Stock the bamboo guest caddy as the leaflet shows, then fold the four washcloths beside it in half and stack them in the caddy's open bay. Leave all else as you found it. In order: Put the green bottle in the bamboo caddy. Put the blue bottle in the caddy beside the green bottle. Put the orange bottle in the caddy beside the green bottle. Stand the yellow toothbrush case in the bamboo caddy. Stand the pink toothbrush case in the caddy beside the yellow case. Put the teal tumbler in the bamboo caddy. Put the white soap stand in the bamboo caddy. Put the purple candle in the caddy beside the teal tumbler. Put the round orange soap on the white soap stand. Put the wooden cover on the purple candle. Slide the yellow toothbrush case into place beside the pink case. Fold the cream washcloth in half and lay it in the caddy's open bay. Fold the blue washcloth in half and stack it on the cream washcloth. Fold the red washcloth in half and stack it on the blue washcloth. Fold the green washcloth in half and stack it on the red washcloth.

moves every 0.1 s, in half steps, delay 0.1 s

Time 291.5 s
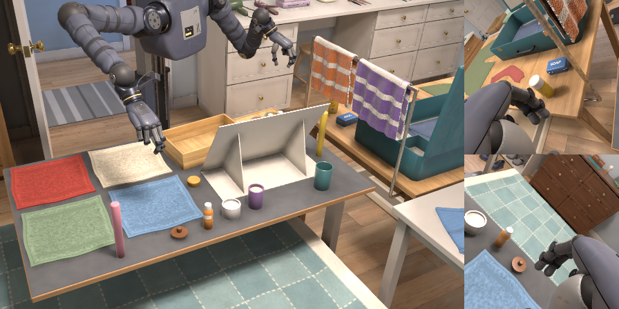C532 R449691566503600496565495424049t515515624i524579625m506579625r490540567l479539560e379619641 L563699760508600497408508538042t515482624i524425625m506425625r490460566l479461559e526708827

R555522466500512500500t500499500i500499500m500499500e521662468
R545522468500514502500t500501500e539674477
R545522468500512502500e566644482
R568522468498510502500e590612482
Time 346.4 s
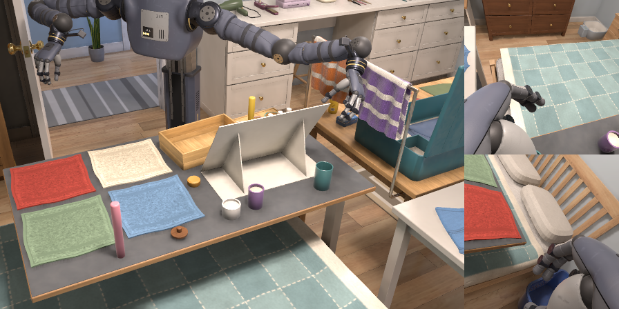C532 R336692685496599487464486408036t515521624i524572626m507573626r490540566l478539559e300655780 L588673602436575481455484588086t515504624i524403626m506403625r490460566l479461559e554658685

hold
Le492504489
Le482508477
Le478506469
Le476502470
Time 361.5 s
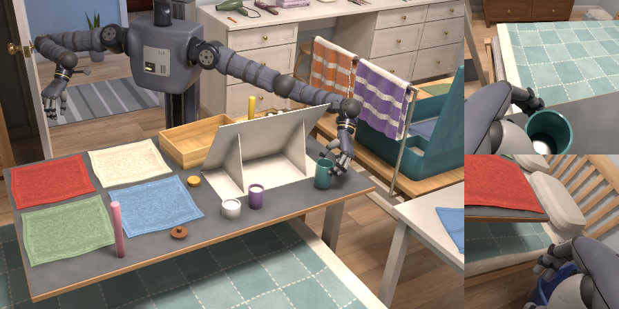C532 R336729685496599487464486408036t515521624i524572626m507573626r490540566l478539559e300692780 L589727602436575481455484588053t515489624i524422626m506419625r490457556l478458551e559696693

L500478500
L500478502
L498480502
L498484500
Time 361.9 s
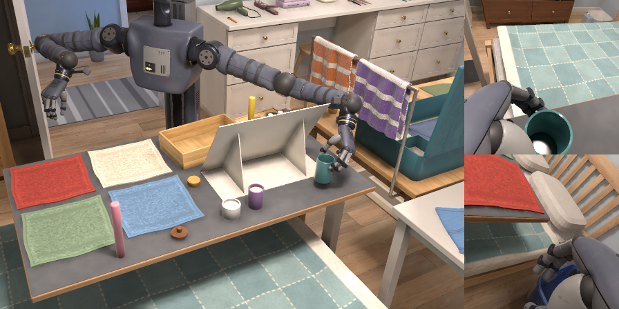C532 R336729685496599487464486408036t515521624i524572626m507573626r490540566l478539559e300692780 L589723602436575481455484588053t515489624i524422626m506419625r490457556l478458550e559694693

L500490500
hold
hold
hold
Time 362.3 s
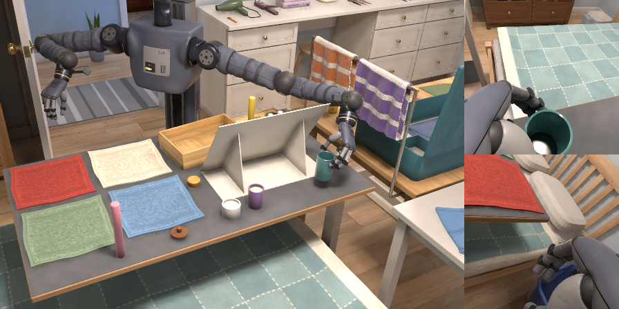C532 R336729685496599487464486408036t515521624i524572626m507573626r490540566l478539559e300692780 L589720602436575481455484588053t515489624i524422626m506419625r490457556l478458550e559693693

R500496500 L500494500
R500488500e500488500 L500486500e503484504
R500476500e500474500 L500474500e503472504
R500464502e500468500 L500462502e500466502
R500456502e500466500 L498454502e500462500
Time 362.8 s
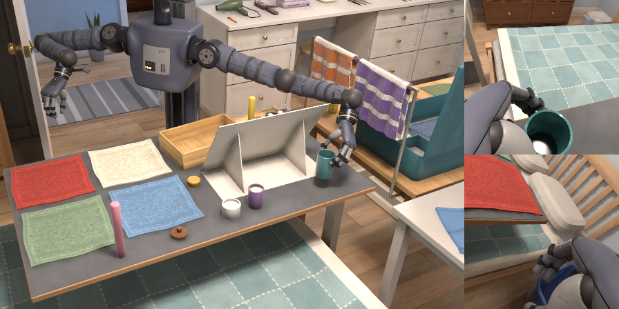C532 R336726685496599487464486408036t515521624i524572626m507573626r490540566l478539559e299690780 L589717601436575481455484588053t515489624i524422626m506419625r490457556l478458550e560690694

R500456502e500460500 L498454500e500458500
R498460500e500460500 L500460500e500460500
R498466500e500464500 L500464500e500464500
R500466500e500466500 L500466500e500466500
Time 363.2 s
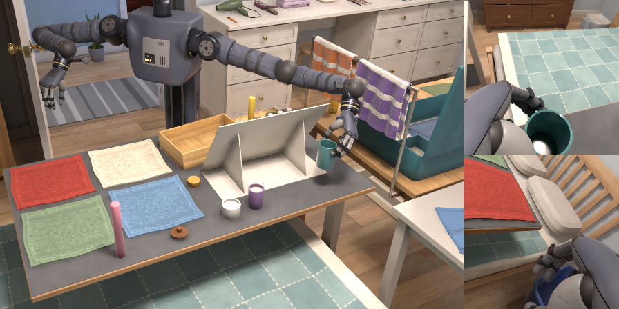C532 R336717685496599487464486408036t515521624i524572626m507573626r490540566l478539559e299681780 L589708602436575481455484588053t515489624i524422626m506419625r490457556l478458550e560681694

R500466500e500466500 L500466500e500466500
R500466500e500468500 L500464502e500468500
R498466500e500466500 L500464502e500466500
R498468500e500466502 L498466500e500466500
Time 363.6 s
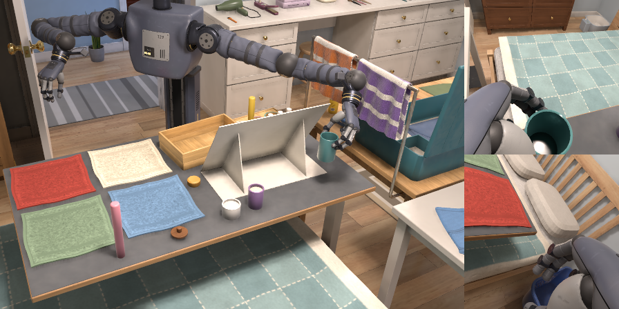C532 R336709685496599487464486408036t515521624i524572626m507573626r490540566l478539559e299674780 L589700602436575481455484588053t515489624i524422626m506419625r490457556l478458550e560673693

R500466500e500464502 L498464500e500464500
R500458500e500458500 L500458500e500458500
R500460502e500460500 L500460502e500460500
R500460502e500460500 L500460502e500460500
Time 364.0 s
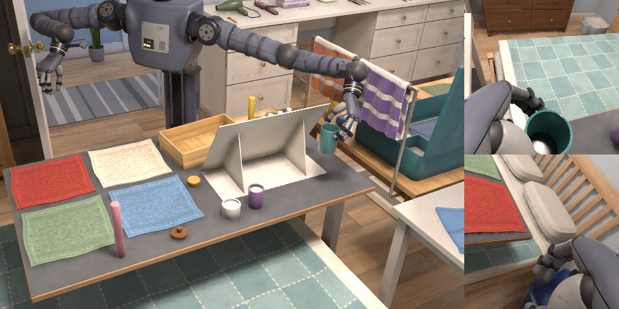C532 R336701685496599487464486408036t515521624i524572626m507573626r490540566l478539559e299665780 L589692602436575481455484588053t515489624i524422626m506419625r490457556l478458550e560665694

R500462500e500458500 L500460500e500460500
R498468500e500462502 L500464500e500464500
R498478500e500470502 L498478500e500474502
Le500488498
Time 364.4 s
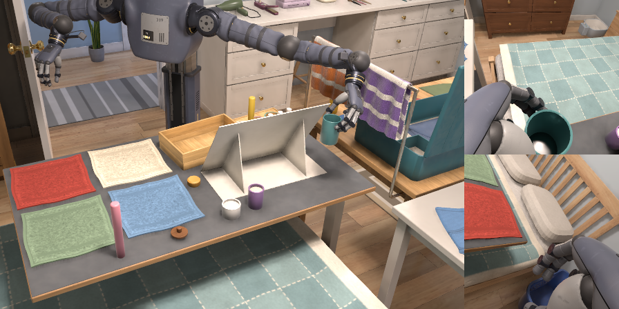C532 R336693685496599487464486408036t515521624i524572626m507573626r490540566l478539559e299657780 L589684602436575481455484588053t515489624i524422626m506419625r490457556l478458550e560656694

hold
L500498500
hold
hold
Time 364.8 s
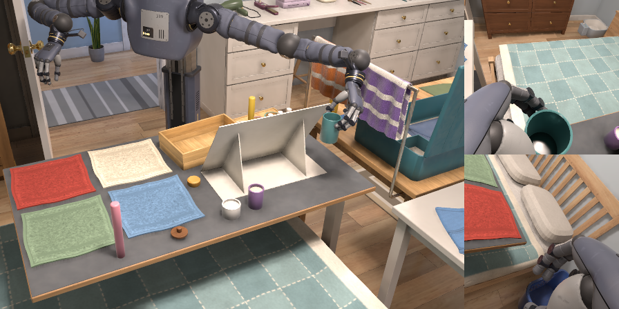C532 R336692685496599487464487408036t515521624i524572626m507573626r490540566l478539559e300654780 L589683602436575481455484588053t515489624i524422626m506419625r490457556l478458550e559655693

L500486502
L500474502t501474495
L500464500
L498456500
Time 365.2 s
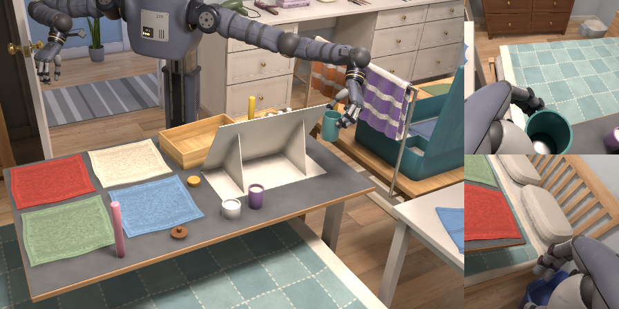C532 R336692685496599487464486408036t515521624i524572626m507573626r490540566l478539559e300654780 L589681602436575481455484588053t515489624i524422626m506419625r490457556l478458550e560654694

L498448500
L498446500
L500454500
L500466502
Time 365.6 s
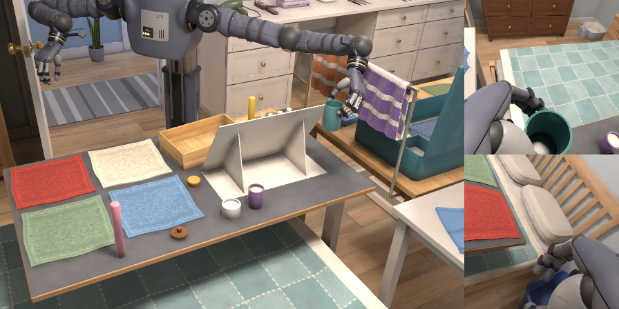C532 R336692685496599487464486408036t515521624i524572626m507573626r490540566l478539559e300654780 L588670601436575481455484588053t514489624i524422626m506419625r490457556l478458550e560648693

L502472502
Re500504500 L502470502e494488491
L500464502e492504479
L496450503
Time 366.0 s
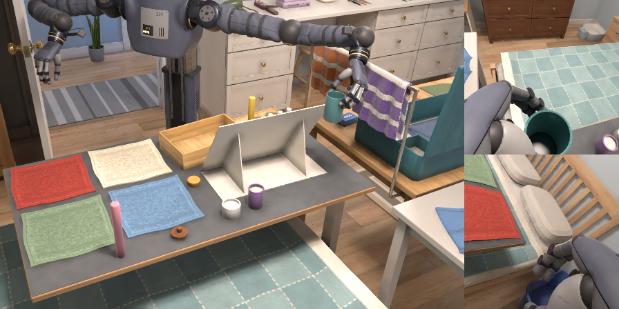C532 R336691685495599487464486408036t515521624i524572626m507573626r490540566l478539559e300654780 L589664602437575481455484588053t514489624i524422626m506419625r490457556l478458550e560643692

L491442506
L479458510498502498500e516474536
L474470513497504496500t503473495e528446566
L470486513e524426567
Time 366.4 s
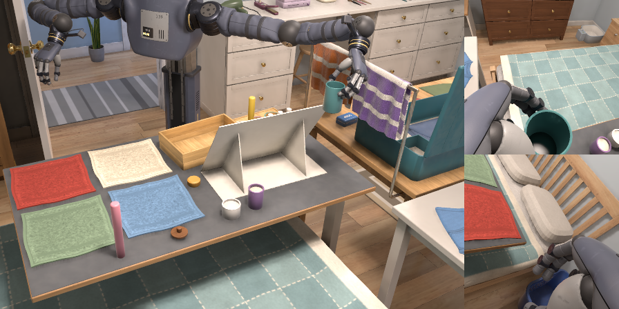C532 R336692685496599487464487408036t515521624i524572626m507573626r490540566l478539559e300655780 L587655603437575481456485588053t514489624i524422626m506419625r490457556l478458550e560641693

L470496513498502502500e514440556
L474500513498502502500
L474498513
L466498516498504500500
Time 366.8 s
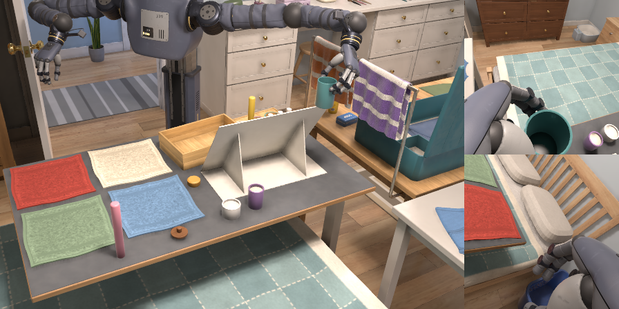C532 R336692685496599487464486408036t515521624i524572626m507573626r490540566l478539559e300655780 L580654606437576482458486589053t514489624i524422626m506419625r490457556l478458550e564629705

L450498527498506500500
L435498534498508498500
L429498537498508498500
L429500535498508498500
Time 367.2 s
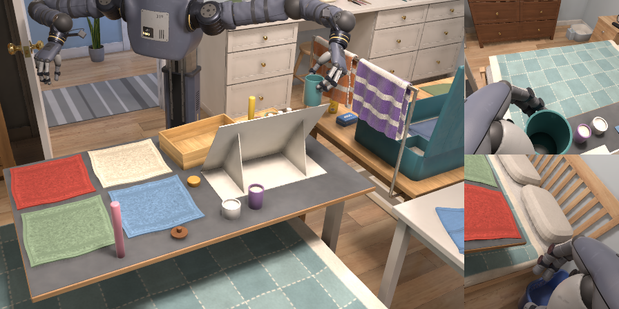C532 R336692685496599487464487408036t515521624i524572626m507573626r490540566l478539559e300655780 L570654611437576484461487591053t514489624i524422626m506419625r490457556l478458550e565623716

L431500532496508499500
L431500534496508501500t504474496
L431498534498508500500
L434498532498508498500e492476534
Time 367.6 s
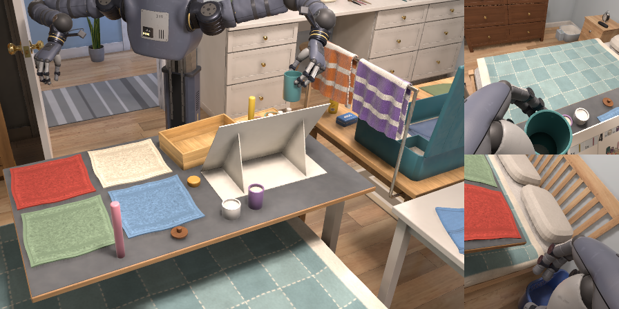C532 R336692685496599487464487408036t515521624i524572626m507573626r490540566l478539559e300655780 L554654618436576485466490594053t514489624i524422626m506419625r490457556l478458550e565619728

L440498529498508498500
L452498525
L467498518500504500500
L479500510500504500500
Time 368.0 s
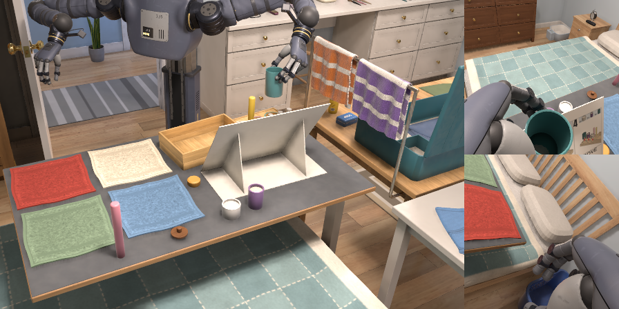C532 R336692685496599487464487408036t515521624i524572626m507573626r490540566l478539559e300655780 L541654625437576487471492595053t516489624i524422626m506420625r490457556l478458550e563615735

L490500504
Lt501473495
hold
hold
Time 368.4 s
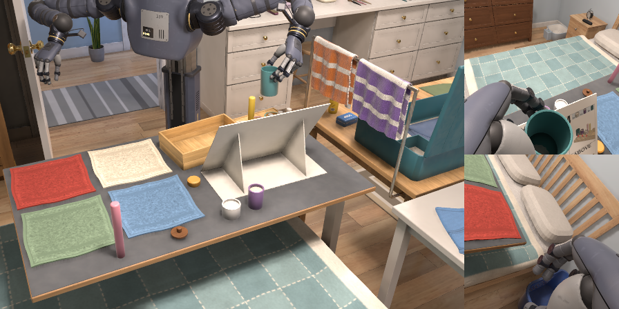C532 R336692685496599487464486408036t515521624i524572626m507573626r490540566l478539559e300655780 L538654626437576488472492596053t516489624i524422626m506420625r490457556l478458550e563614736

L498498500
R502500500 L495498497 B500500502
R503500495 L493500495500502500500 B500500506
R507500491500498500500 L493500495 B500500510
